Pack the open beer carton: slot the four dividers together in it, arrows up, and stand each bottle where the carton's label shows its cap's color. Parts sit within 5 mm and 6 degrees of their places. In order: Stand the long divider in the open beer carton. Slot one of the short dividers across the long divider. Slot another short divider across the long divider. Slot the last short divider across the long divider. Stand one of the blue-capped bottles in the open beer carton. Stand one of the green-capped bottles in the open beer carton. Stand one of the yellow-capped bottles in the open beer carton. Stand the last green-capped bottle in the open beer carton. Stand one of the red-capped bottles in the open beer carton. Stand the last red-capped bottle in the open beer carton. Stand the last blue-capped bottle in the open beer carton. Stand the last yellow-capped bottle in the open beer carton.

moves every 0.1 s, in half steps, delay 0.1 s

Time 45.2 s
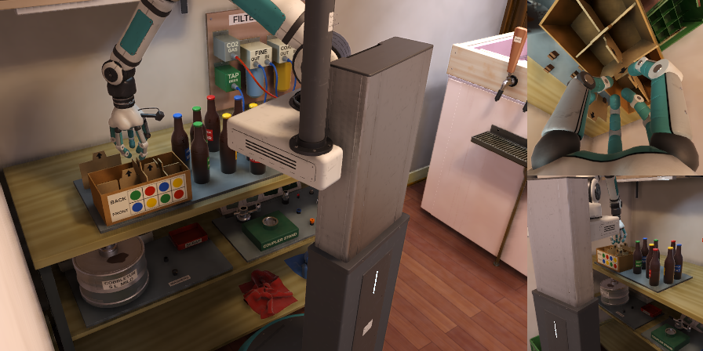C531 R400673574501600500415501447020t500482647i541487647m511515647r489515647l459487647e466536550

R488506512
R497510505
R503516502
R502518501
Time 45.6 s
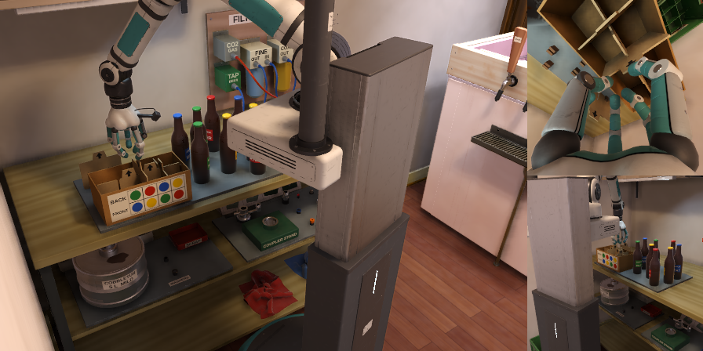C531 R399676575501600500415501447020t500482647i540487647m511515647r489515647l459487647e465539551

R503522499i500499500
R503524499
R504524500i501498501
R504524500i502498501
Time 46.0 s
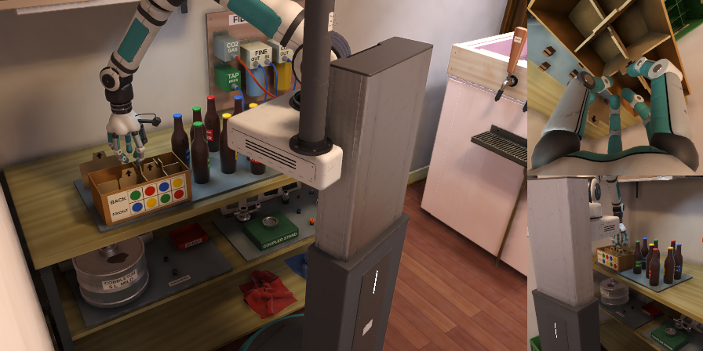C531 R398680575501600500415501447020t500482647i540487646m511515647r489515647l459487647e463542552

R504520500i503498501
R504518500501500503500
Ri502498503
Ri499499503
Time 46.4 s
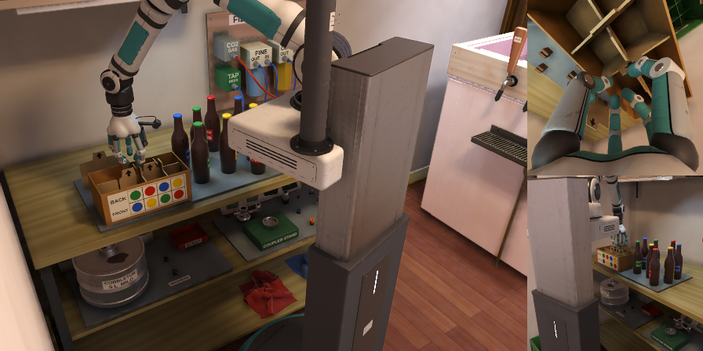C531 R398681575501600499415500447020t500482647i540487645m511515647r489515647l459487647e462543552

Ri496500503
Ri495501502
R503514502i494502502
R502504504
R502492504i495500502
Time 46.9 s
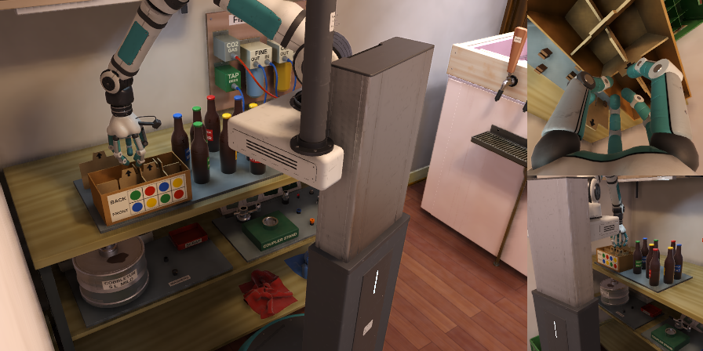C531 R399681575502600498415500447020t500482647i538489645m511515647r489515647l459487647e462543552

R500488504504504505500i498498502
R498484503503510502500i503496502
R492484505502518501500i505498500
R486488508502528501500
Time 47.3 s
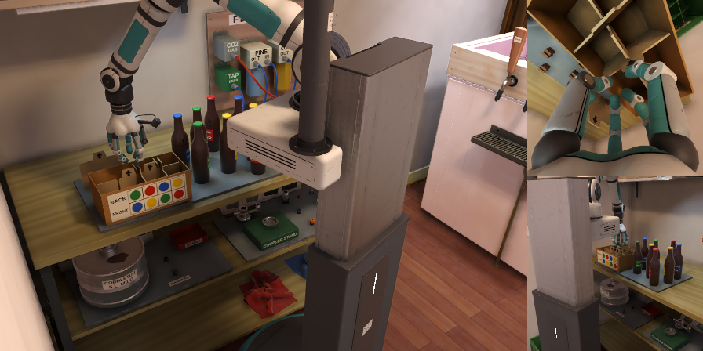C531 R398679576501600500412500452020t500482647i537486648m511515647r489515647l459487647e463541552

R480490514500534500500i503501499
R477490515499538502500
R477490515499540502500
R477490515500540500500
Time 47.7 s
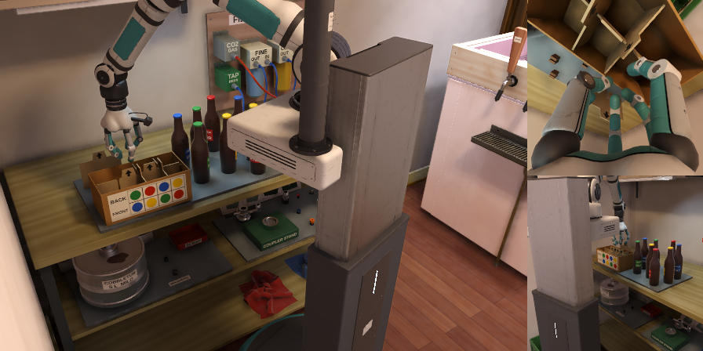C531 R393677579500600500403500476020t500482647i541487647m511515647r489515647l459487647e462544553

R477492515500538500500
R476494514502538501500
R477492515502540501500
R477492515500540500500
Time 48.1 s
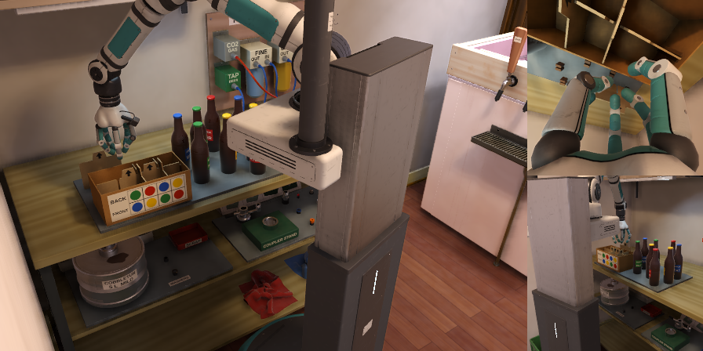C531 R387676582500600500400500505020t500482647i541487647m511515647r489515647l459487647e460547554

R477494515500538500500
R475496515499538502500
R477498515499540502500
R476498516500540500500
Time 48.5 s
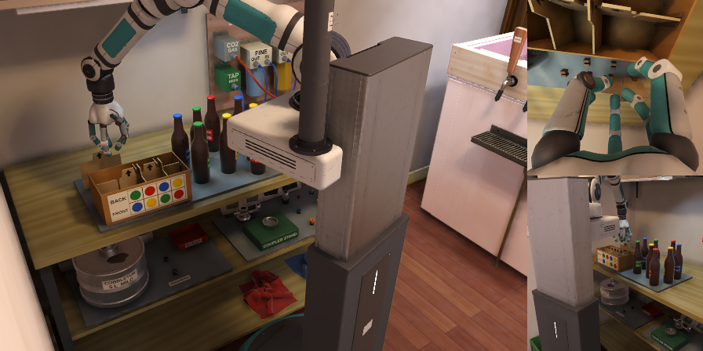C531 R381675585500600500407500537020t500482647i541487647m511515647r489515647l459487647e458552555

R477502515500538500500
R476504514502538501500
R477504515502538501500
R478504513500540500500
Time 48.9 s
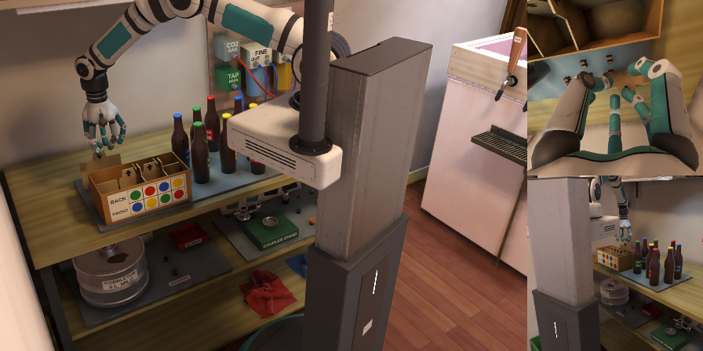C531 R376676588500600500419500559020t500482647i541487647m511515647r489515647l459487647e456559556

R477506515499540502500
R478508513499538502500
R482506510502532501500
R488504509502524501500
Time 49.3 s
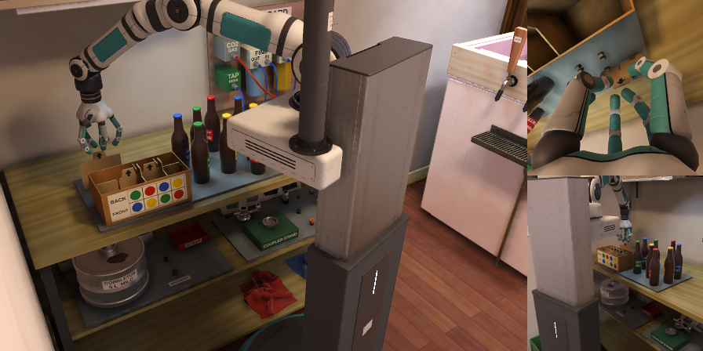C531 R370678591500600500442500581020t500482647i541487647m511515647r489515647l459487647e454567558

R494502506500514500500
R501502503500506500500
hold
hold
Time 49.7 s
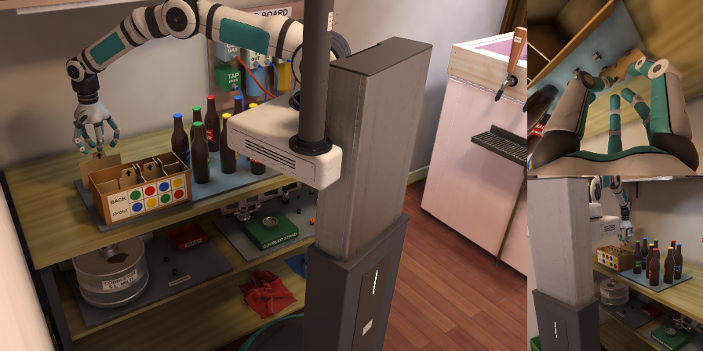C531 R369679592500600500447500585020t500482647i541487647m511515647r489515647l459487647e454569558

hold
R503504499
R503512499
R503522499499502502500
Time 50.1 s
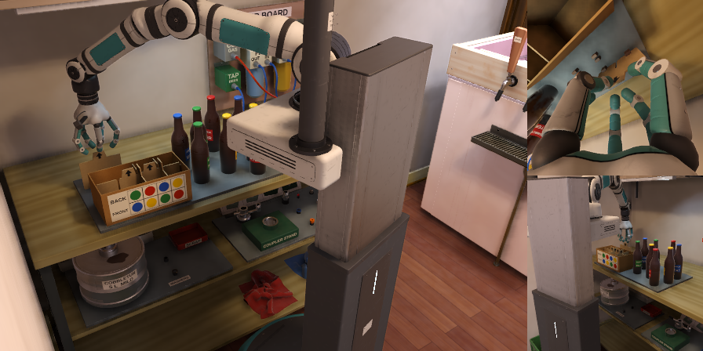C531 R369680592500600500447500585020t500482647i541487647m511515647r489515647l459487647e454570558

R503530499
R504526500500500500500
R503516499
R503506499
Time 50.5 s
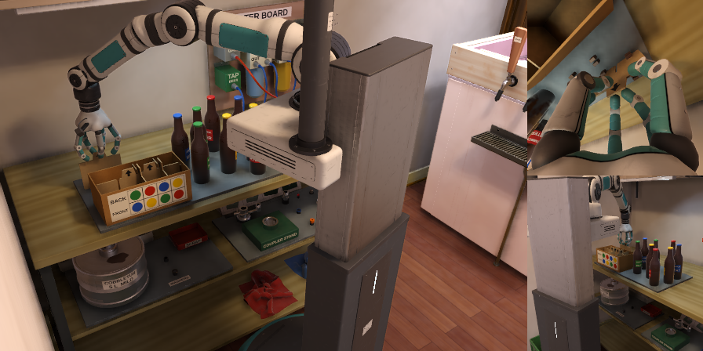C531 R369686592500600500447500585020t500482647i541487647m511515647r489515647l459487647e453574558

R503500499
hold
hold
Rt500511499m494492497r506492496
Rm494491496r507491495
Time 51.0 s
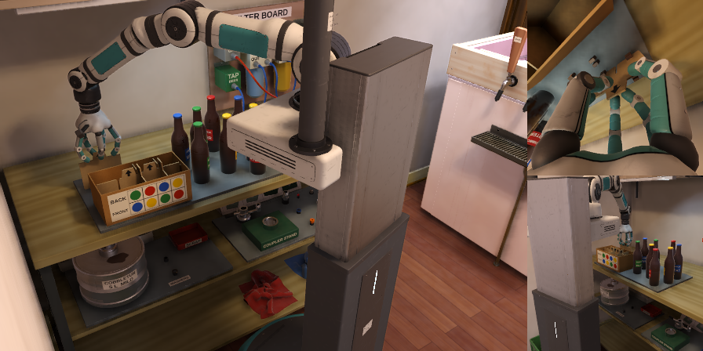C531 R369686592500600500447500585011t500487647i541487647m508511646r492511646l459487647e453575558

Rt500512497m494491495r507491495
Rt500508497m493491495r506491495
Rt500510495m493492495r507492495
Rt500514493m493492495r507492494
Rt500517491m491491492r508492493
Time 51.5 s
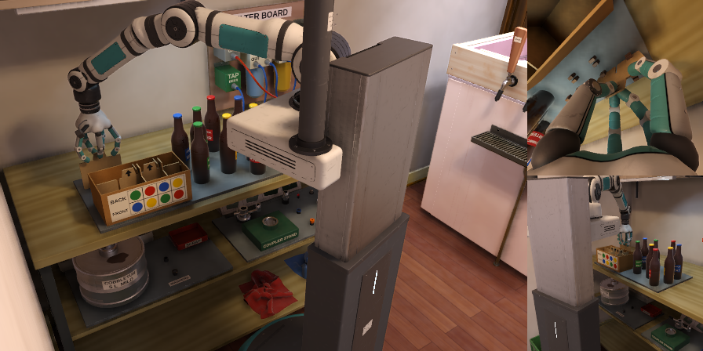C531 R369686592500600500447500585001t500493646i541487647m506507644r494507644l459487647e453575558

Rt500518489
Rt500520487
Rt500521484r508490492
Rt500521482m492489491
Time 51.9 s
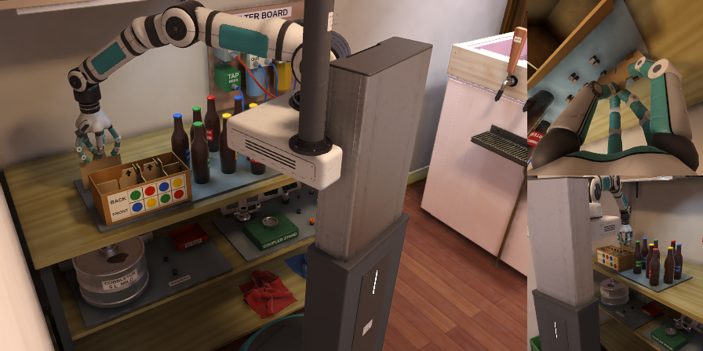C531 R369686592500600500447500585001t500495646i541487647m506508645r494508645l459487647e453575558

hold
R504496500
R504484500
R503470499
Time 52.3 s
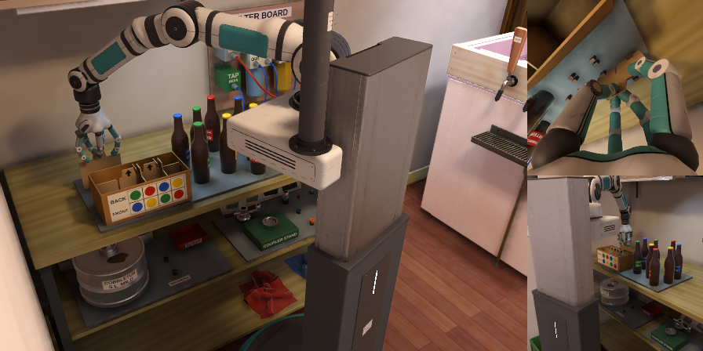C531 R369685592500600500447500585001t500495644i541487647m506508644r494508644l459487647e453574558

R503452499500506500500
R505442499500516500500
R506440497500526500500
R509446493500534500500
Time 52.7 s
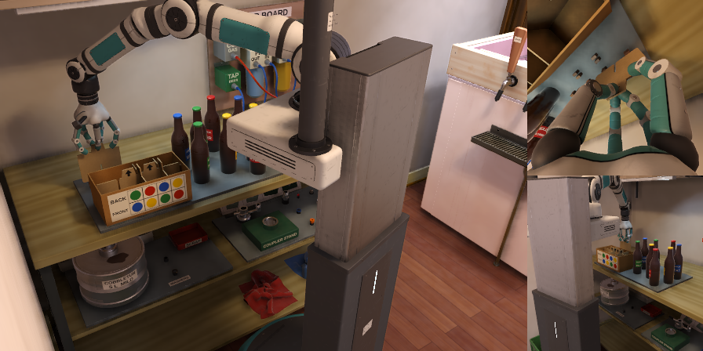C531 R369676592500600500454500589001t500495644i541487647m506508644r494508644l459487647e455565557

R508450491500538500500
R509450489500538500500
R513454487498538499500
R515454483500538500500
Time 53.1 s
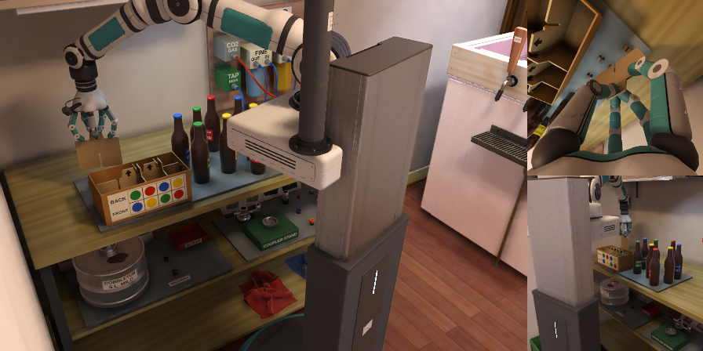C531 R371665590500600500480500598001t500495644i541487647m506508644r494508644l459487647e457557556

R517456480500538500500
R519456476500536500500
R520460474500536500500
R522464471500538500500
